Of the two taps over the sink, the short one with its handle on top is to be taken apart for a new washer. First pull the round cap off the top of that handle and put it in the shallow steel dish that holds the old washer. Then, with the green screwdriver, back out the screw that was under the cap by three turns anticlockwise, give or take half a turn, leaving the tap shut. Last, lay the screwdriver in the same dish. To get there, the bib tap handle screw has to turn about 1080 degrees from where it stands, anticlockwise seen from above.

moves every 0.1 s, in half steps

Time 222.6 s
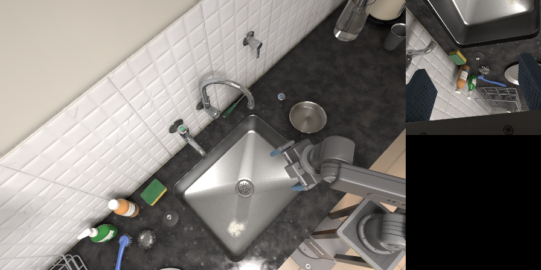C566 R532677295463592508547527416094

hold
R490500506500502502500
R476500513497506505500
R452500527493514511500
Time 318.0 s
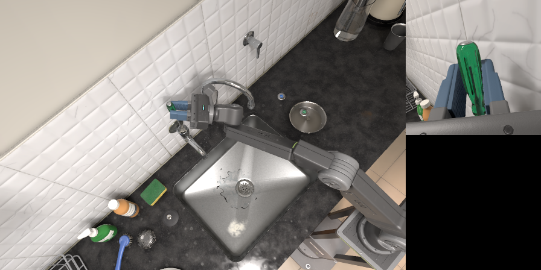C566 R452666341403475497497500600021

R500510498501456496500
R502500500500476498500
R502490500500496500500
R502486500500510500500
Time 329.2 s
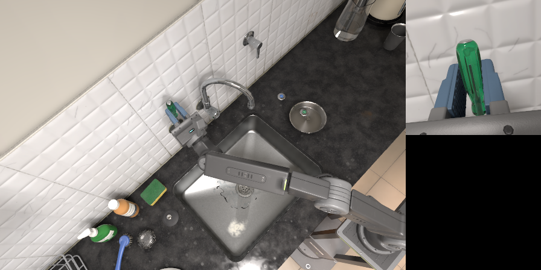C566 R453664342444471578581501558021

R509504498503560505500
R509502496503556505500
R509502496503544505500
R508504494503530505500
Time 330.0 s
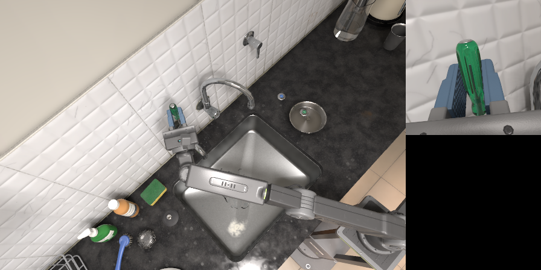C566 R455665341481468593598505521021

R498510501
R496518501
R496522501499498498500
R495522503497496497500
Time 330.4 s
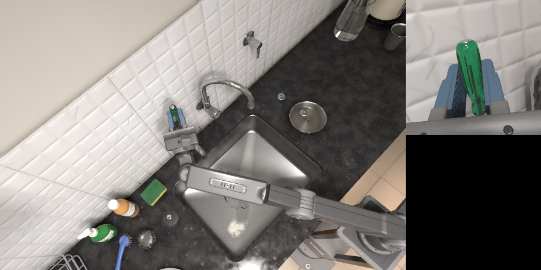C566 R455666341481467592598504522021

R493520504497490495500
R490518506496474493500
R490514508496460493500
R490512508496452493500
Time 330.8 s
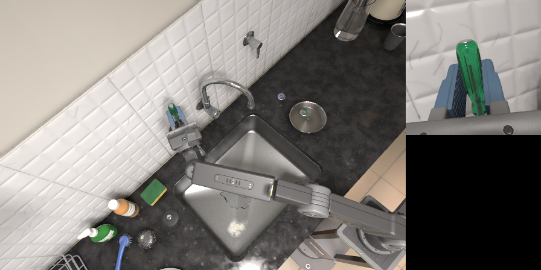C566 R454666342461469587591501541021

R490512506496448493500
R491512502495448495500
R494514501497448495500
R496514499497446495500
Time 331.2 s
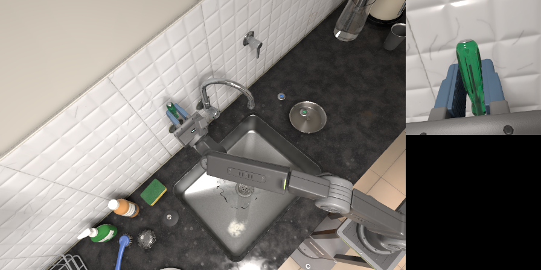C566 R453666342432471567570500571021

R498514500497446495500
R498512500497448495500
R498512500499450496500
R498512500499450496500
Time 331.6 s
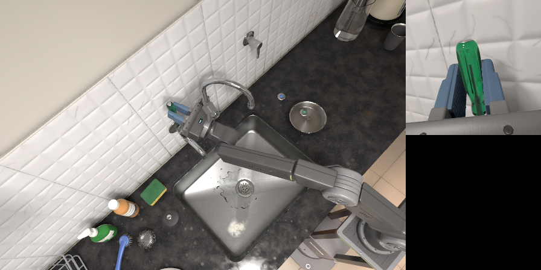C566 R452666342412471538540500592021

R499512498501448496500
R499512498501446496500
R499512498501446496500
R500512498501448496500
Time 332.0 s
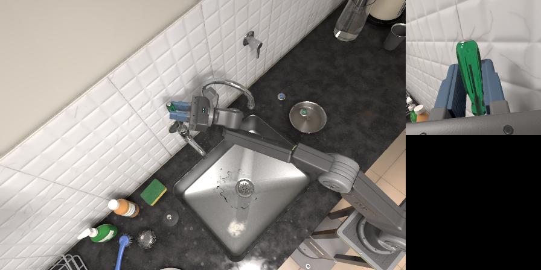C566 R452666341404472503503500600021

R500512498501448496500
R502504500500462498500
R502494500500482498500
R502488500502502500500
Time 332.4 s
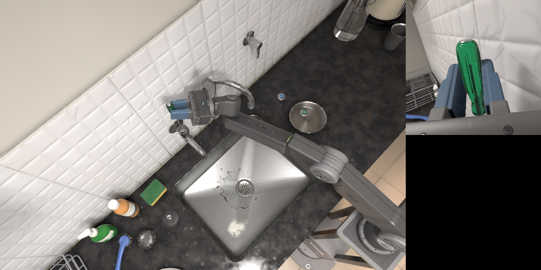C566 R452666341405473482482500598021

R501486502502514500500
R500490502500530500500
R500494502500550500500
R500498502500560500500
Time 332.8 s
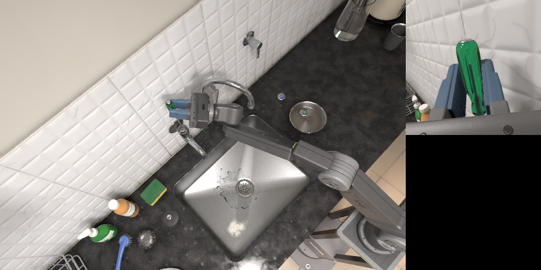C566 R452664341404472507508499600021

R501502502500560500500
R501502502500556500500
R500502500500552500500
R500500502498550500500
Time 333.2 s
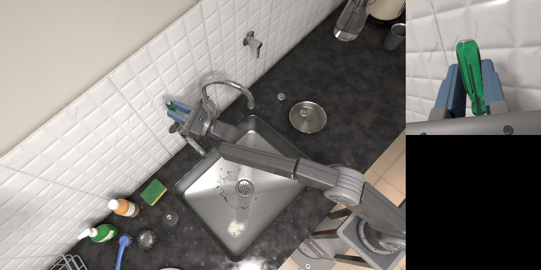C566 R452664342414472543546499589021

R501498502500552500500
R502500500500552500500
R504502501500554500500
R506502501501560502500
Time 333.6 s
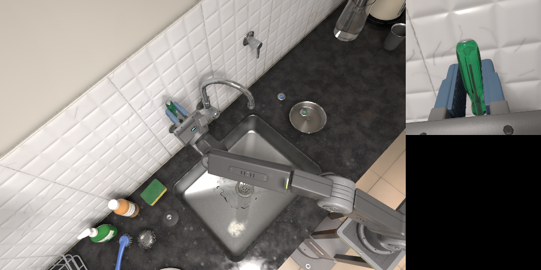C566 R453664342437471572575500566021

R506502499501562504500
R507504498501558504500
R509502496503552505500
R509504496503542505500
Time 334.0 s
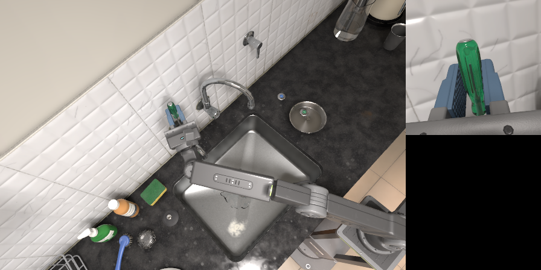C566 R454664341471468590595502531021

R507504496503528505500
R505502497503514505500
R502500499501506502500
hold
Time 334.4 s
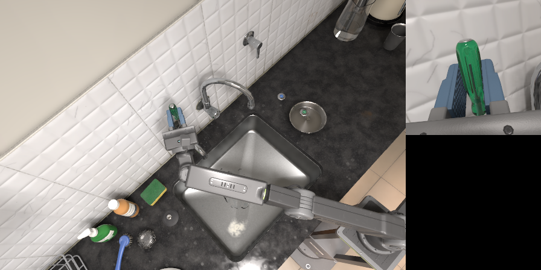C566 R455665341481467592598504521021

hold
hold
R500502502
R497508503500498498500
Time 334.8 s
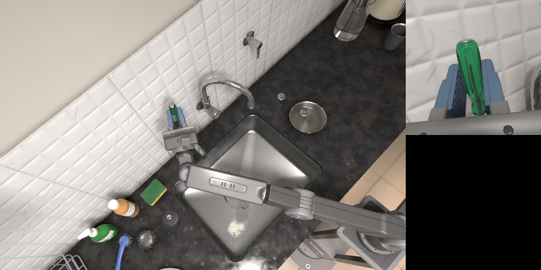C566 R455665341481467592598504521021

R495518503499498498500
R496522501
R496520501496496499500
R493520502497490497500
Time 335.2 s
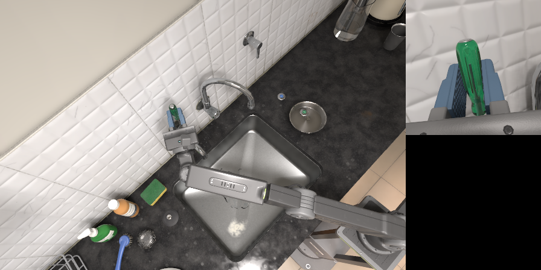C566 R455666341479467592597503524021

R491516504495474495500
R490512506496460493500
R490512506495452495500
R493512504495448495500
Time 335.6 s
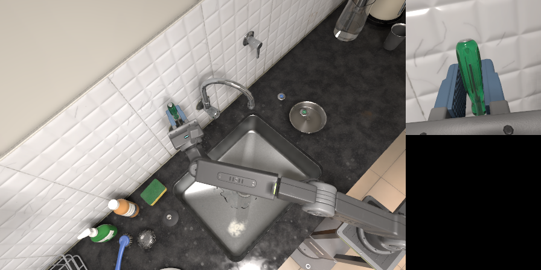C566 R453666342453469583587501549021

R493512502495446495500
R494512501497448495500
R496512499497448495500
R498512500497448495500
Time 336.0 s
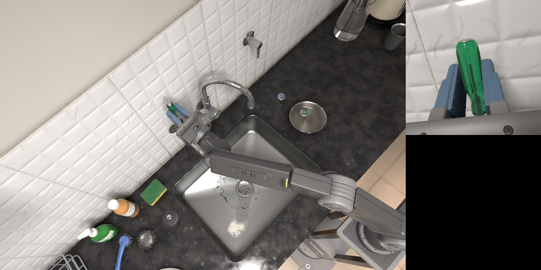C566 R453666342426470560563500578021

R498512500497446495500
R499512498499448496500
R499512498499448496500
R499512498501448496500
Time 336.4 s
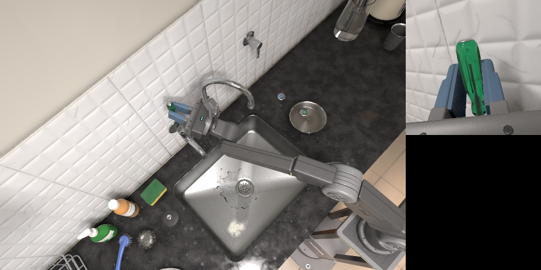C566 R452666342409471529530501595021

R499510498501446496500
R499510498501446496500
R500510498500446498500
R500510498500448498500
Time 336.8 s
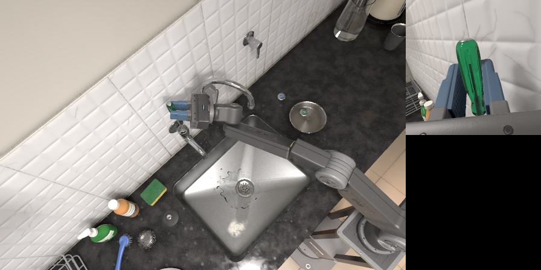C566 R452666341405471493492500600021

R500502498500464498500
R502494500
R502486500500502500500
R502484500500514500500
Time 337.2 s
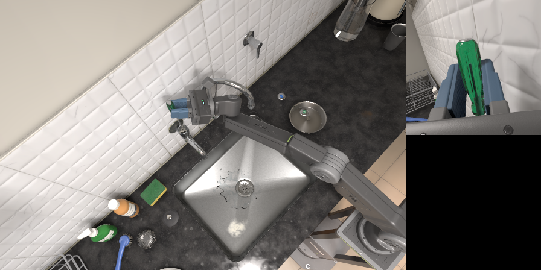C566 R452665341405471485484500599021

R500490500501532502500
R500494502501552502500
R500498502500560500500
R501502502499560498500
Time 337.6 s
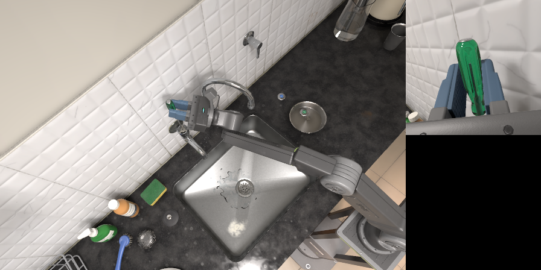C566 R452664341405470513514500599021

R501502502499556498500
R500502502500552500500
R500500502500550500500
R501500502500552500500
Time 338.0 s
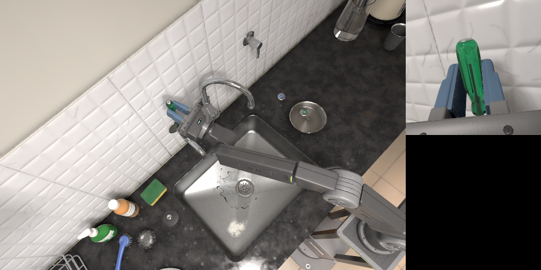C566 R453664342419471551554500584021

R502500500500554500500
R502502500500558500500
R504502501501562502500
R508502500501562502500
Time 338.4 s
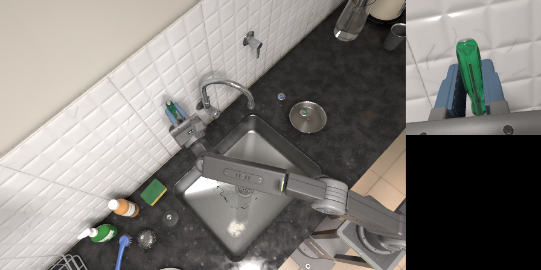C566 R453664342448469580584501555021

R509502498501556504500
R509502496503550505500
R507504498503540505500
R505504497501526502500
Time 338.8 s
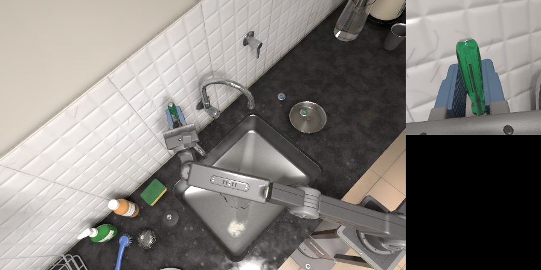C566 R455665341477467592597503525021

R504500499501512502500
R502498499
hold
hold
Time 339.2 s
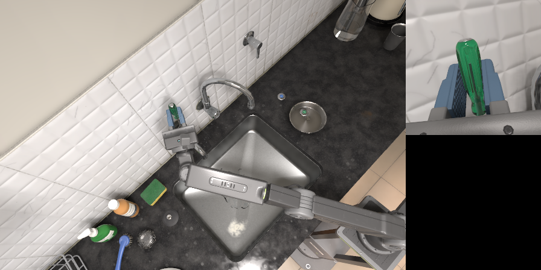C566 R455665341480467592597504522021

hold
R500506500
R500512500500502500500
R498520501
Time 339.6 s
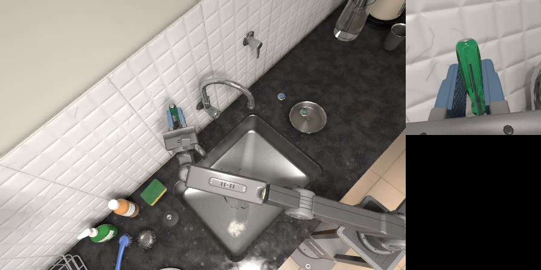C566 R455666341481466592598504521021

R496524501499500498500
R495522503497496497500
R493520504495490495500
R490518506495476495500
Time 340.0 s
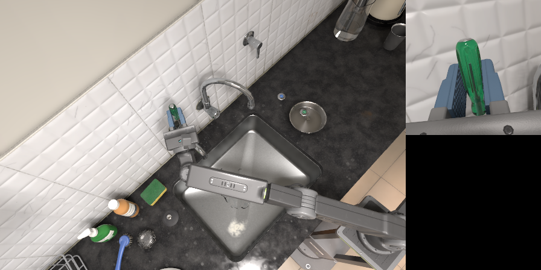C566 R455666341476467591597503526021

R490514506496462493500
R491514504495452495500
R493514504495450495500
R493514502495448495500
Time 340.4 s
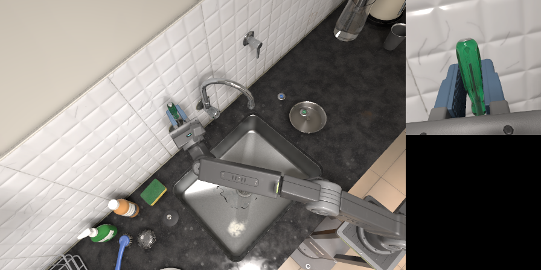C566 R453666342447469579583501556021

R494514501495446495500
R494514499497446495500
R496514499497446495500
R498514500497448495500
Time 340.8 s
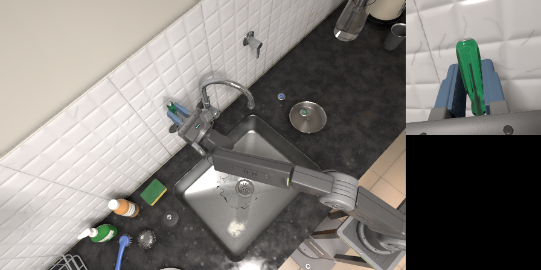C566 R452666342421469554556501583021

R499512498499448496500
R499512498499448496500
R499512498499446496500
R499512498499446496500
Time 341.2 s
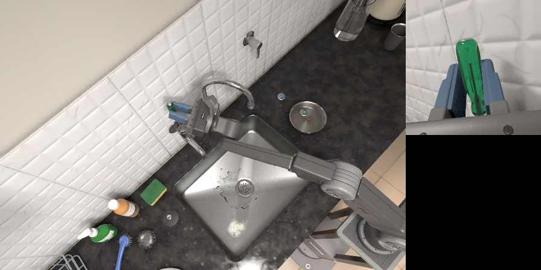C566 R452666342407470521522501598021

R499512498501446496500
R499512498501448496500
R500512498500448498500
R502506499500462498500
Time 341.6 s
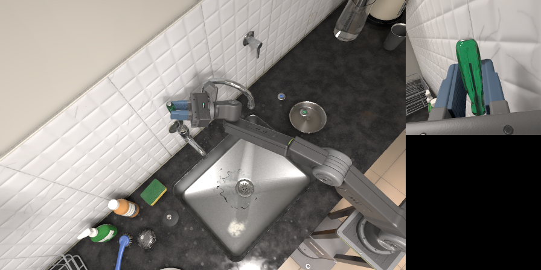C566 R452667341406470486486500599021

R502496500500482498500
R502488500500500498500
R503484503500512500500
R500488500500532502500
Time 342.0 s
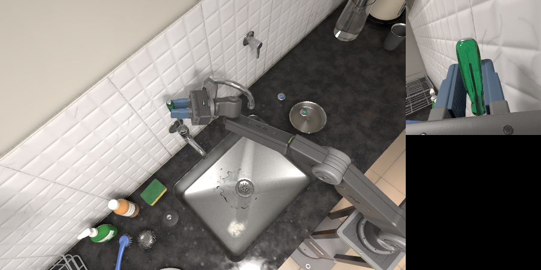C566 R452664341405470489488500599021

R500496502500552502500
R500498502500560500500
R501500502500560498500
R501502502500558498500
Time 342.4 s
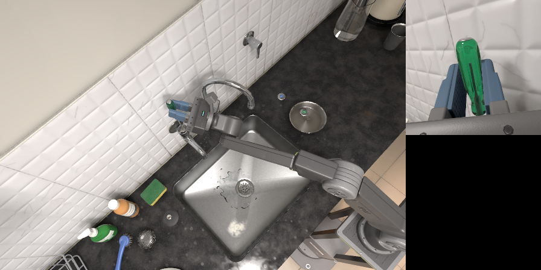C566 R453664342409470528529500596021

R500502502500556500500
R500500502500554500500
R500500500500552500500
R502502500498554500500
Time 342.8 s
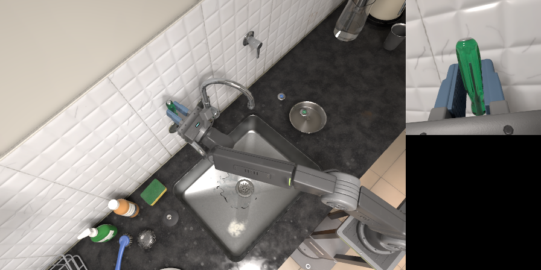C566 R453664342426470560563500578021

R503502503500558500500
R506500501501562502500
R506502499501560502500
R509502498501556504500
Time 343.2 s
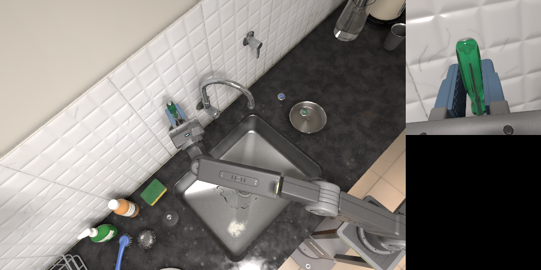C566 R454664342458468585589501545021

R509502496503550505500
R507504496503538505500
R505504495501524504500
R504500499501512502500
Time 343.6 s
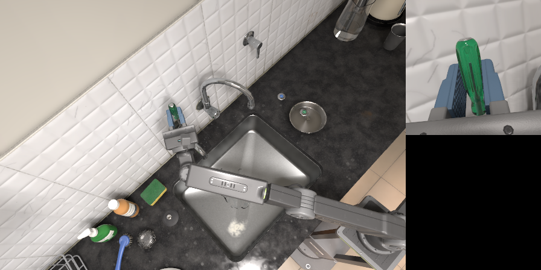C566 R455665341480467592597504523021

hold
hold
hold
R500506500
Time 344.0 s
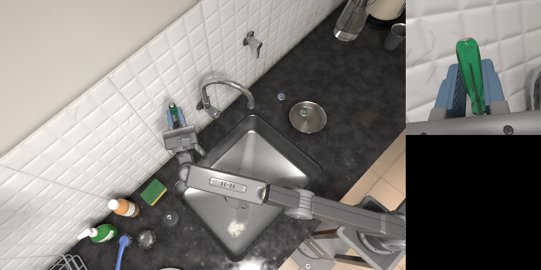C566 R455665341481466592598504521021

R498512501502500500500
R496520501500500500500
R496524501499498498500
R496522501497494497500
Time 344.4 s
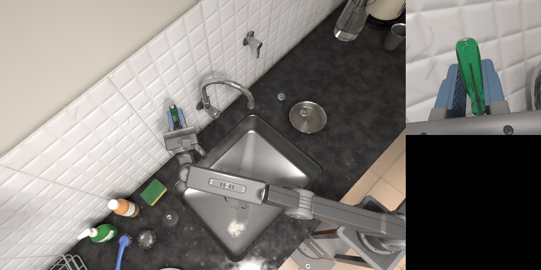C566 R455667341481465592597504522021

R493522502495490495500
R490518506495476495500
R490514506496460493500
R490514506496452493500
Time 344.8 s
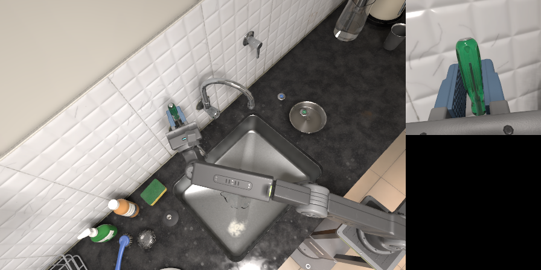C566 R454666342462466586591501541021

R491514504496448493500
R493514502495446495500
R496514501495446495500
R496514499497448495500
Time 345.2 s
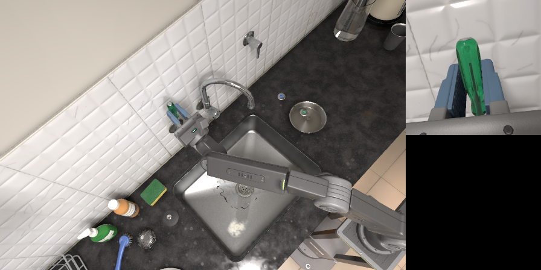C566 R453667342432468566570500572021

R496514499497448495500
R498514500497448495500
R499514498497448495500
R499514498499446496500
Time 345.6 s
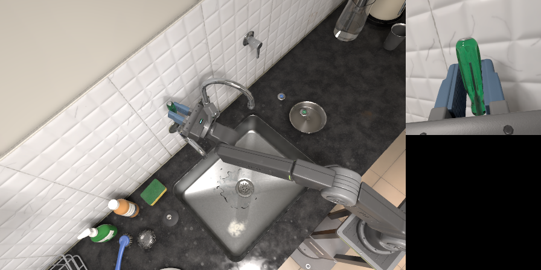C566 R452667342413469537539501592021

R499514498499446496500
R499512498499446496500
R499512498501448496500
R499512498501448496500
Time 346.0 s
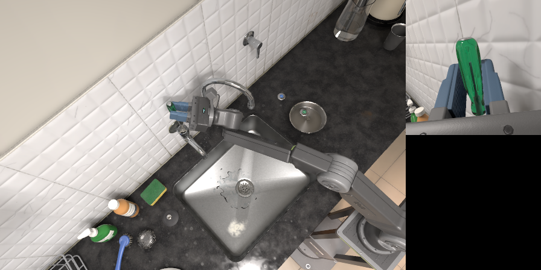C566 R452667341405469502502500600021

R500512498500448498500
R502504499500462498500
R502496500
R502488500500502500500
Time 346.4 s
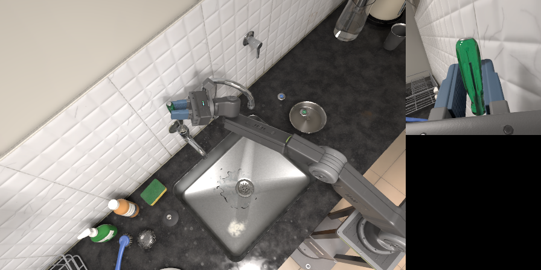C566 R452666341406470482481500598021

R502484500500516500500
R500490500502534500500
R499496504502552500500
R500498502500560500500
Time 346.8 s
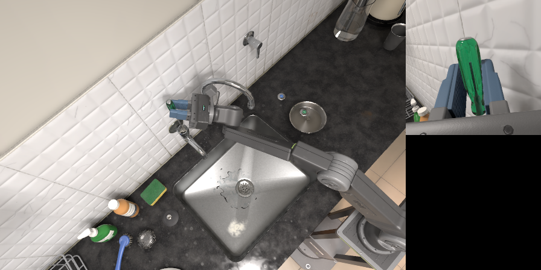C566 R452664341405469509509499600021

R501500502498560500500
R501502502498558500500
R500502502500556500500
R500500502500556500500
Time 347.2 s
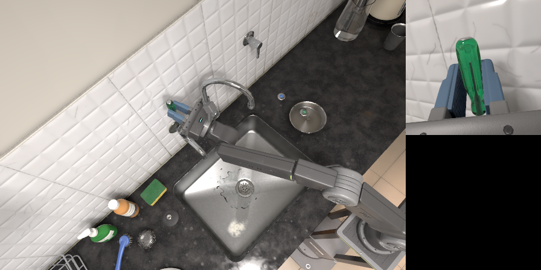C566 R453664342417469546548500588021

R501500502500556500500
R502500500500556500500
R504500501500560500500
R506502501500564502500
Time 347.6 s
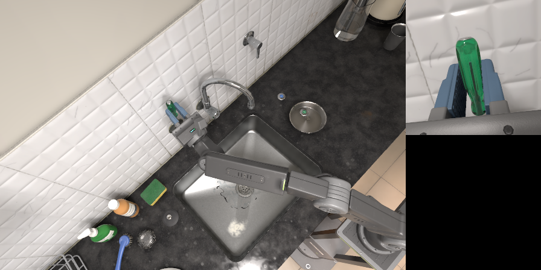C566 R453664342443468576580501560021

R507504498501560502500
R509504496503556505500
R509502496503548505500
R507504498501534504500
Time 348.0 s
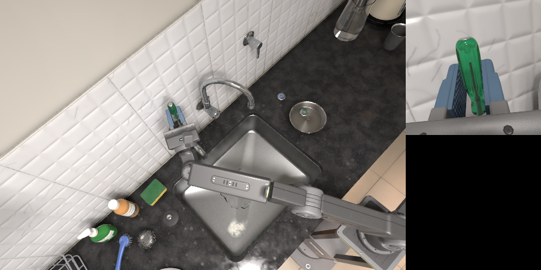C566 R455665341476466591596503527021

R507502498501520502500
hold
hold
hold
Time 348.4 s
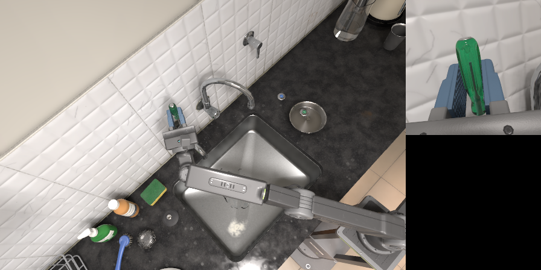C566 R455665341481465592598503521021

hold
R498504501501500502500
R498510501
R498520501
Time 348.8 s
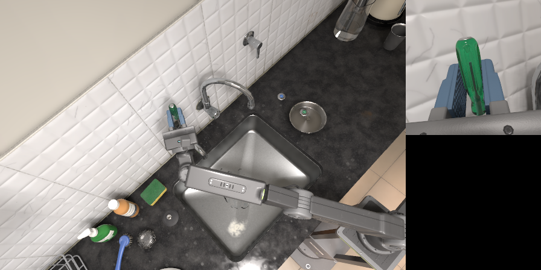C566 R455666341482464592598505521021

R496524501499498498500
R493526502497496495500
R493524504495490495500
R490522506496476493500
